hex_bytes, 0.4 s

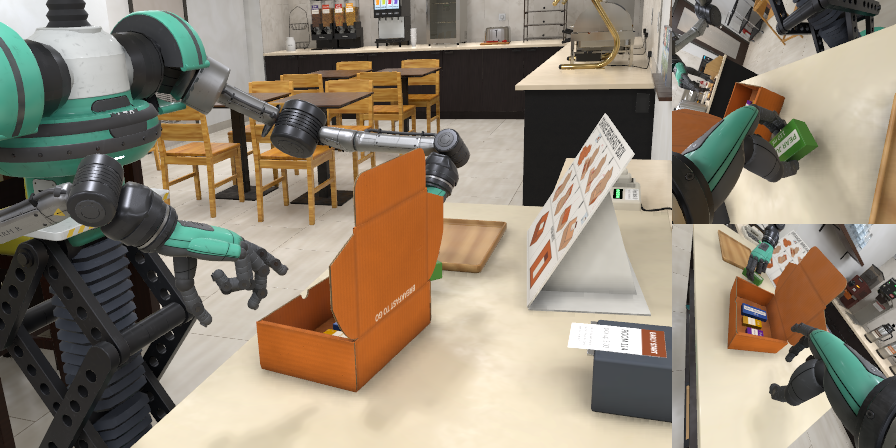R -153 342 825, 15 98 9, 86 -17 48, 73, tips 15 17 124, 25 132 108, 6 77 126, -10 40 66, -22 39 59. L 123 444 1217, 12 96 -24, 89 0 45, 42, tips 15 -17 125, 24 -74 125, 6 -74 125, -10 -40 58, -21 -40 52. Base. Camera 495, -2 28 96, 100 5 0

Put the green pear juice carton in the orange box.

8008008008008008003E680080080080080080080080080080080080080080080063163C5F978B80068DB678008008008008008008008008008027EC7E1800800800800800800
